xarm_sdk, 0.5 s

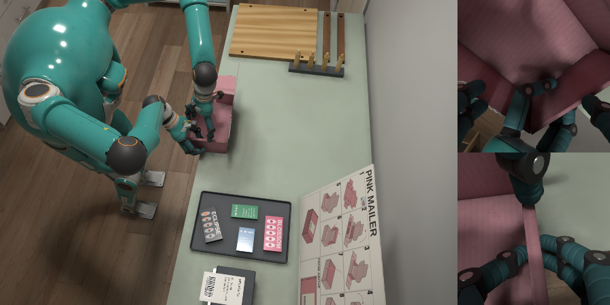R 457 -123 26, 56 -4 -83, -5 -100 2, 9, tips 0 -13 145, 12 13 146, -12 14 147. L 453 -80 88, -14 -12 -98, 69 -72 -1, 101, tips 0 60 145, 12 -58 147, -12 -58 147. Base. Camera 692 -752 1095, -11 50 -86, 99 16 -3
right.set_servo_cartesian([456.8, -122.6, 25.8, 178.8, -34.1, -2.3])
right.set_gripper_position(58)
right.move_thumb(0.0, -12.6, 144.8)
right.move_index(11.5, 12.6, 146.3)
right.move_middle(-11.5, 13.6, 146.6)
left.set_servo_cartesian([452.7, -79.6, 88.1, -179.3, 10.6, 43.9])
left.set_gripper_position(680)
left.move_thumb(0.0, 60.1, 144.9)
left.move_index(11.5, -58.1, 146.8)
left.move_middle(-11.5, -57.6, 146.8)
base.move(0.0, 0.0, 0.0)

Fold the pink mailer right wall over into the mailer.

right.set_servo_cartesian([460.3, -122.6, 24.0, 178.8, -33.9, -2.4])
right.set_gripper_position(56)
right.move_thumb(0.0, -13.3, 144.8)
right.move_index(11.5, 11.9, 146.1)
right.move_middle(-11.5, 11.9, 145.9)
left.set_servo_cartesian([452.3, -73.1, 79.1, -174.6, 10.2, 46.8])
left.set_gripper_position(580)
left.move_thumb(0.0, 50.1, 146.8)
left.move_index(11.5, -58.4, 146.8)
left.move_middle(-11.5, -57.9, 146.8)
base.move(0.2, 0.1, 0.0)
